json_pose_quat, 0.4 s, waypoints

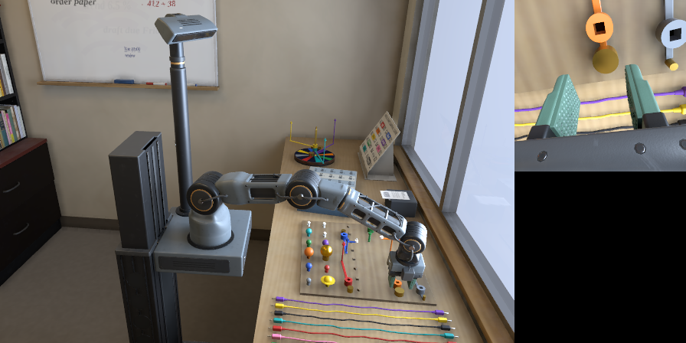R 676 -99 69, 0 20 -98, 100 -3 -1, 47. Base. Camera 313 -1171 896, -7 91 -40, 100 8 1
{"arm": {"position": [0.676, -0.099, 0.069], "rotation": [0.073, -0.714, -0.693, -0.069], "gripper": 0.047}, "base": [0.000, 0.000, 0.000]}

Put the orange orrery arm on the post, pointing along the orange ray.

{"arm": {"position": [0.682, -0.099, 0.028], "rotation": [0.069, -0.714, -0.693, -0.070]}}
